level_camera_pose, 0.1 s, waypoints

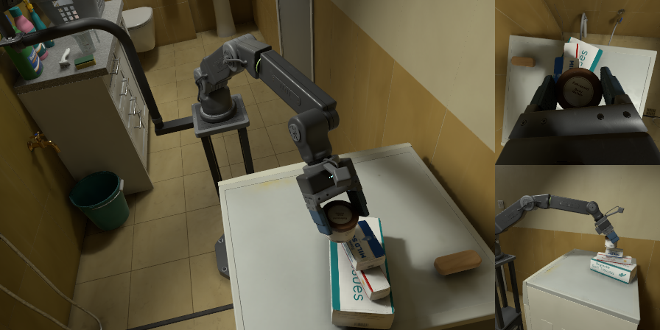R 101 559 422, 27 77 -58, -90 0 -43, 70. Camera 1635, -10 68 72, 99 14 0
R525640356527577442410500457070

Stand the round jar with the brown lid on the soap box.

R536641353524577440407500462065
